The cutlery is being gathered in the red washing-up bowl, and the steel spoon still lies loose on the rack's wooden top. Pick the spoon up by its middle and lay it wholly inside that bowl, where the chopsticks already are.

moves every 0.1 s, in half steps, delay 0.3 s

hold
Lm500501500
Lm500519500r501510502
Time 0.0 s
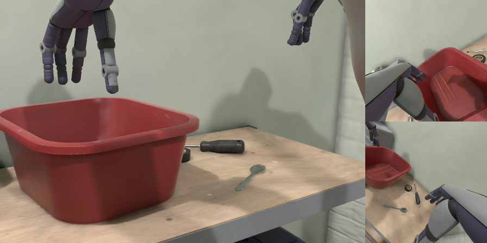C514 R566510449501600500433501574105t516488636i528615637m506616638r482616634 L467524413501600500567499426105t517512636i528385637m505384638r482384634

Lm500542495r504541499
Lm500564476r506569479
Li500501500m500559461r505568459
Lr503541463
hold
Lr500505490
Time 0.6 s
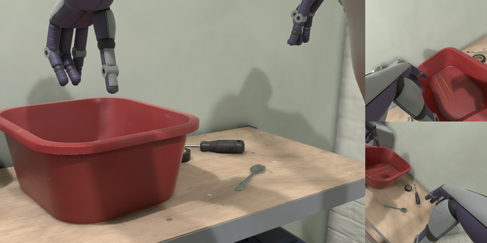C514 R566510449501600500433501574105t516488636i528615637m506616638r482616634 L467524413501600500567499426083t517512636i528385637m506440625r487441625

Li500501500r500503492
R504490502 L507502505t500494501i499509501
R509476507 L520504514500498500500t500489501i499514501
R520454520 L543508527500494502500t500488501i499514501
R534432534 L566512542500490500500t500488500i499512498
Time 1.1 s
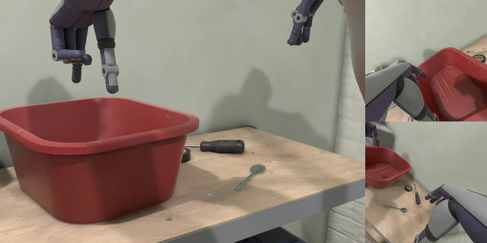C514 R566509449501600500433501574105t516488636i528615637m506616638r482616634 L467524414501600500567500426070t517512636i528387637m506464599r489469590

R549426546 L581514550500486500500t500490498i499511490
R558436555 L589516552500482500500t500490493i499511482
R553456550 L591518553502480500500t500489484i499512478
R540476539502500500500 L591524553500478498500t500487481i499511485
R522492523 L589528550500478498500t500489485i499511493
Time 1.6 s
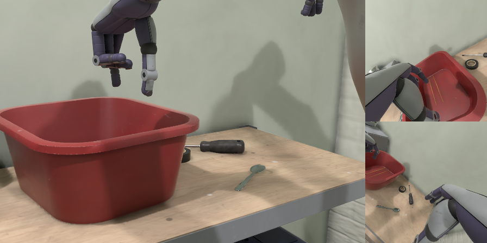C514 R577493459500600500433500574105t516488636i528615637m505616638r482616634 L485527425499600500575500433038t517492635i526411629m505464599r489469589

R509498509 L587534550500480498500t500490491i499508498
L585542548500480498500t500495497
L583548546500478498500t500496498
L580556541500478500500t500499500r500500499
L574564539500480500500t500496499i500504498m500501497r500501497
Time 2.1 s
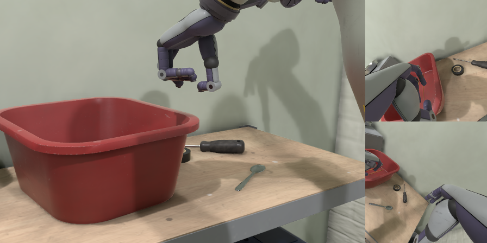C514 R582489464500600500433500574105t516488636i528615637m505616638r482616634 L509535438500600500586500450013t517475614i525426614m505464599r489469589

L568574536500480500500t500498499i500501500m500500499r500500499
L559580531500480500500t500497499i500503499m500500499
L549588526500480498500t500499499i500498501m500500501r500500501
L540594521500480498500m500500501r500500501
L529586513500482500500i500498501
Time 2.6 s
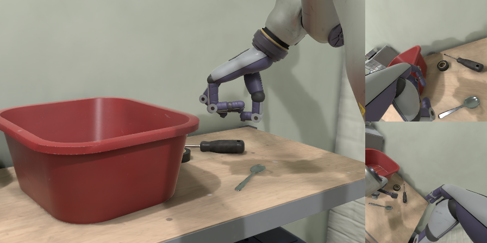C514 R582490464500600501433500574105t516488636i528615637m506616638r482616634 L528554448499600500595501468008t517471613i525429613m506464597r489469587

L517570508500486500500
L508544503500492500500
L502526500500496500500
L500510500
hold
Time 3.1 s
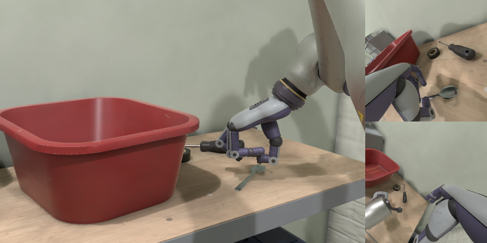C514 R582490464500600501433500574105t516488636i528615637m506616638r482616634 L535574452500600500598500482008t517470612i525427614m506464598r489469588

L500500500
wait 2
L500502500
L500506500
L500510498
L502510498
L502510500
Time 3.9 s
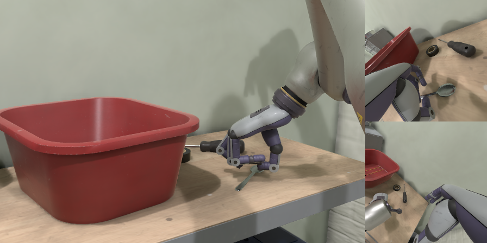C514 R582490464500600500433500574105t516488636i528615637m506616638r482616634 L535576452500600500598500483008t517470612i525427614m505464598r489469588

L500512500
L500512500
L500510500
L500510500
L500510500
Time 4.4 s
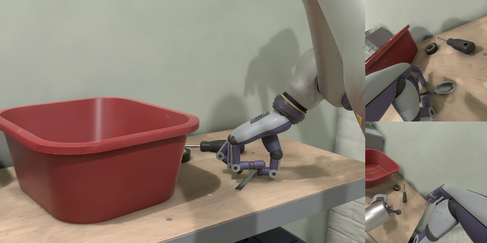C514 R582490464500600500433500574105t516488636i528615637m505616638r482616634 L536579451500600500598500483008t517470612i525427614m506464598r489469588

L500510500
L500500500
L502498500
Li500499501
hold
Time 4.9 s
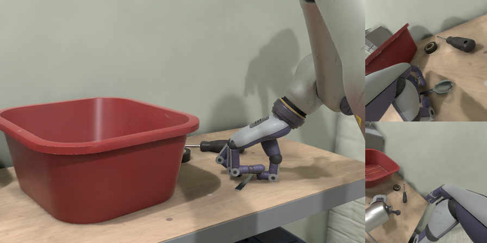C514 R582490464500600500433500574105t516488636i528615637m506616638r482616634 L535580451500600500598500483008t517470612i525428613m506464598r489469588

hold
Li500500501
Lt500496501i500504501
Lt500495500i500505500
Lt500496500i500505500
Lt500497500i500505500
Li500505500
Lt500498500i500505500
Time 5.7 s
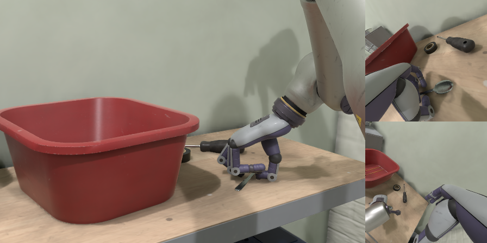C514 R582490464500600500433500574105t516488636i528615637m505616638r482616634 L536580451500600500598500483002t517466613i525432614m506464598r489469588

Lt500498500i500505500
Lt500497500i500505500
Lt500497500i500505500
Lt500496500i500505500
Lt500496500
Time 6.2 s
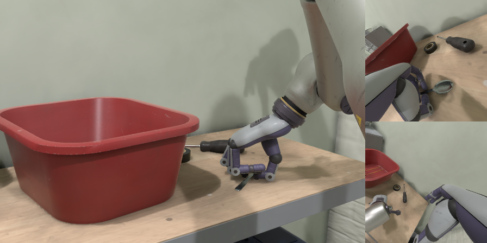C514 R582490464500600500433500574105t516488636i528615637m506616638r482616634 L536580451500600500598500483000t517462613i524440614m505464598r489469588

Lt500500499i500500499
Lt501499498i500502498m500501496r500501497
L500504498m500502495r500502495
Lt501497499i500503499m500502495
L500502500m500502495r500501495
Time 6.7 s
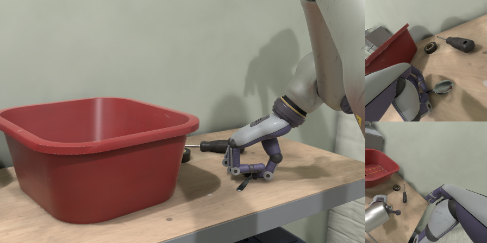C514 R582490464500600500433500574105t516488636i528615637m505616638r482616634 L536580451500600500598500483000t517460613i524443614m505464598r489469588

Lt500498499m500502495r500501495
Lm500502495r500501495
Lm500501495r500501495
Lm500501495r500501495
hold
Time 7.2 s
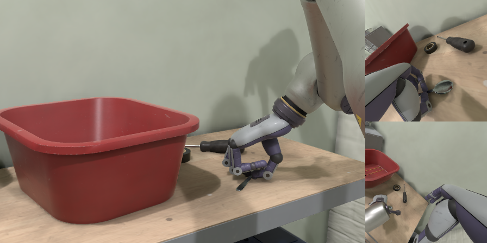C514 R582490464500600500433500574105t516488636i528615637m505616638r482616634 L536580451500600500598500483000t517459613i524444613m506467589r489472579

L500496500m500500496r500499497
L500484500
L500470500
L498464500500502498500
L496456498500504498500
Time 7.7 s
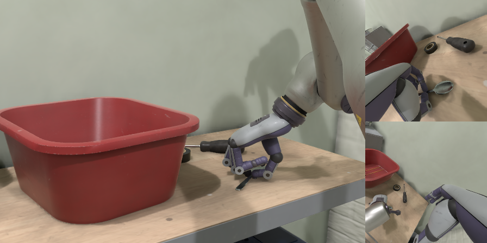C514 R582490464500600500433500574105t516488636i528615637m505616638r482616634 L536578451500600500598500483000t517459613i524444614m505468583r489472573

L496436498500510500500
L492416497500516502500
L487404494500522500500
L477398491500528500500
L465402490500530500500
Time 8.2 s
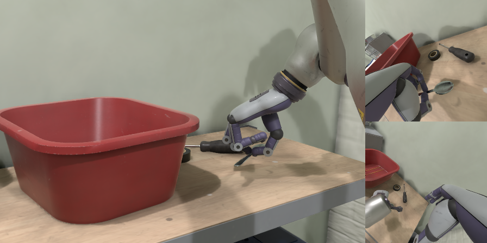C514 R582490464500600500433500574105t516488636i528615637m505616638r482616634 L535563451500600500597500475000t517459613i524444614m506468582r489472573

L449410486500530500500
L433426484500530500500
L417442483500530500500
L405460483500530500500
L399476482502530500500
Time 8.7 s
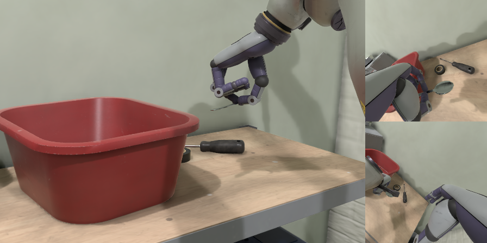C514 R582490464500600500433500574105t516488636i528615637m506616638r482616634 L525540448500600500588500453000t517459613i524444614m506468582r489472573

L397488486502532502500
L397496488500532502500
L394504492500530500500
L394510496502530500500
L395518502502530502500
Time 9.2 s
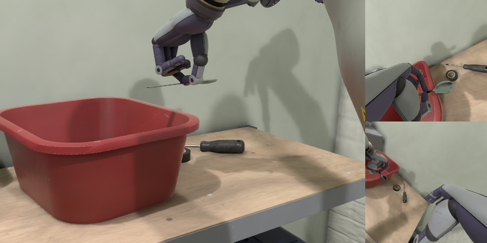C514 R582490464500600500433500574105t516488636i528615637m505616638r482616634 L499532444500600500570500429000t517459613i524444614m506468582r489472573

L403530507500530502500t500497498i500504498r500500499
L414548510500530502500
L430566514502530502500
L450584516500530502500
L470596517500530502500
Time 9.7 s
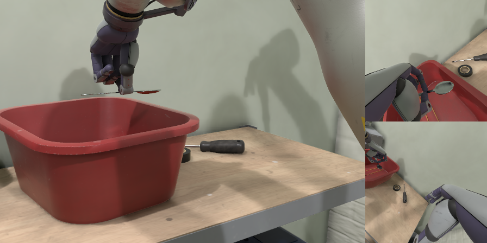C514 R582490464500600501433500574105t516488636i528615637m505616638r482616634 L472538444501600500548500412000t517459613i524444614m506468582r489472573

L485602512500530502500
L491596507500526502500
L497580506500518500500
L500560504500512500500
L500544502
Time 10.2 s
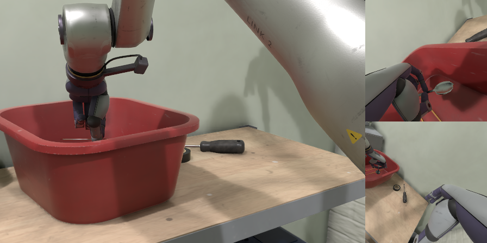C514 R582490464500600501433500574105t516488636i528615637m506616638r482616634 L462562448501600500522500403000t517459613i524444614m505468582r489472572

L500526500500502500500
L502512498500502500500
hold
L500500500
hold
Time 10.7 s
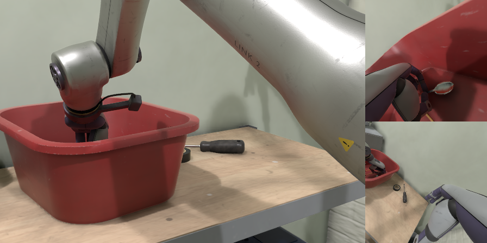C514 R582490464500600500433500574105t516488636i528615637m505616638r482616634 L462575449501600500515500401000t517459613i524444614m505468582r489472572

L500502500
L500506500
L500510500
L500510500
L500512500
L500512500
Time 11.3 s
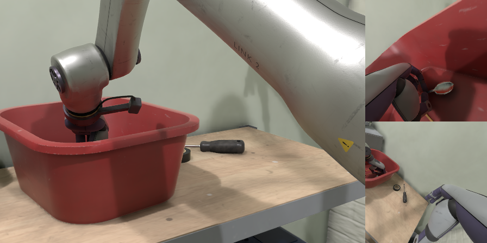C514 R582490464500600500433500574105t516488636i528615637m505616638r482616634 L462577449501600500514500401000t517459613i524444614m505468582r489472572

L500512500500500502500
L500500500500500500500
hold
hold
hold
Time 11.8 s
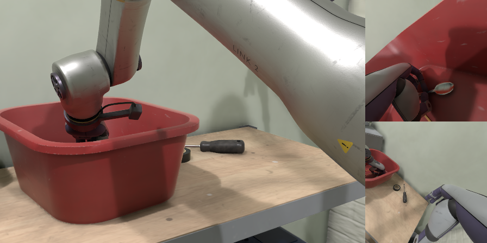C514 R582490464500600500433500574105t516488636i528615637m505616638r482616634 L462579449500600500514500401000t517459613i524444614m506468582r489472572

hold
hold
L500498500500500502500
Lt500500499i500500499m500500502r500500502
Lt500506500i501491500m500498509r500499508
Lt500512501i502485500m500497510r500498510
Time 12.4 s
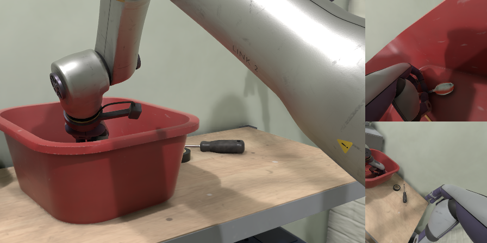C514 R582490464500600500433500574105t516488636i528615637m505616638r482616634 L462579449500600500514500401000t517459613i524444614m505468582r489472572

L500494500t500512502i501483501m500497510r500498510
L500488500t500508502m500497509r500498508
L502472500t500504500r500499506
L502454500t500502499i500498500
L500426500
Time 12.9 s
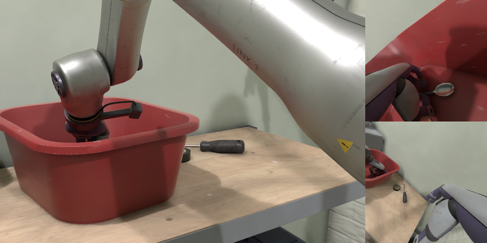C514 R582490464500600500433500574105t516488636i528615637m506616638r482616634 L462578449500600500514500401005t517469614i525430614m506465592r489470582

L500408500
L500396498
L502394500
L502396500
L502404500
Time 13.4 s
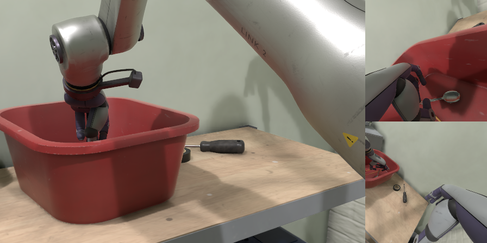C514 R582490464500600500433500574105t516488636i528615637m505616638r482616634 L462560449500600500515500401013t517473614i525424614m505463598r489469588

L500426500
L500454500
L500478500
hold
hold
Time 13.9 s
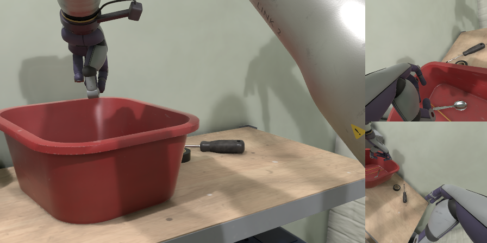C514 R582490464500600500433500574105t516488636i528615637m506616638r482616634 L462537449499600500514500401013t517473614i525424614m505463598r489469588

hold
hold
hold
hold
hold
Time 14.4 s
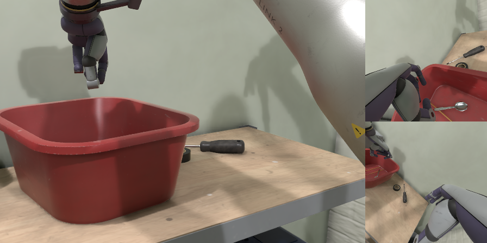C514 R582490464500600500433500574105t516488636i528615637m506616638r482616634 L462534449500600500514500401013t517473614i525424614m506463598r489469588

hold
hold
hold
hold
hold
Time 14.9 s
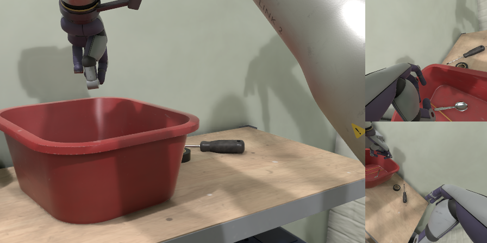C514 R582490464500600500433500574105t516488636i528615637m506616638r482616634 L462534449500600500514500401013t517473614i525424614m505463598r489469588

done
